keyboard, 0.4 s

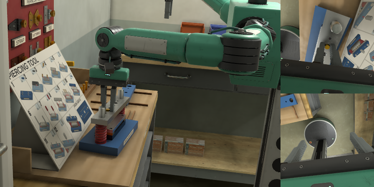R 140 225 1873, 0 100 -1, 16 1 99, 110. L -70 428 1169, 0 100 -2, -99 0 13, 15. Base. Camera 566, 2 31 95, 100 -6 0

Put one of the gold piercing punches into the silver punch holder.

R> a1 s1 L> a1 r11 i1 z11
